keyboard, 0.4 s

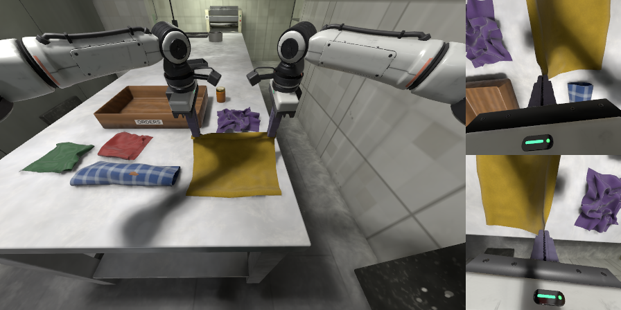R 130 317 428, 0 99 17, 0 -17 99, 2. L -125 316 428, 0 98 18, 0 18 -98, 2. Base. Head 0 45. Camera 427, 0 71 71, 100 0 0

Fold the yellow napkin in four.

R> r4 w20 z3 L> r4 w20 z3
